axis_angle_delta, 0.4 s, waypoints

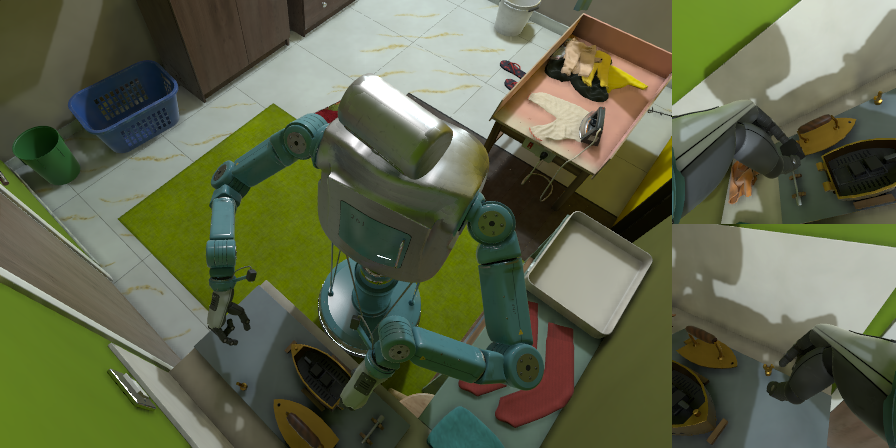R 503 -172 192, 5 54 -84, 100 -10 0, 17, tips 15 25 124, 15 70 126, 6 43 74. L 487 142 259, 1 -13 -99, -100 -3 0, 11, tips 16 -28 124, 15 -63 125, 6 -44 64. Base. Camera 621 179 1274, -42 -25 -87, -52 86 1

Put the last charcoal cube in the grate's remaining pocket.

right position: 0.0 0.0 0.0; thumb: 0.0 0.1 0.0; index: 0.0 -0.1 -0.1; middle: 0.0 0.0 0.0
left position: -0.8 -2.7 -5.7; rotation: -0.02 0.08 -1.00 6.1; gripper: 0.0; thumb: 0.1 -1.5 -0.5; index: 0.2 1.4 -0.5; middle: 0.0 -0.1 -0.1
base: 0.0 0.0 0.0
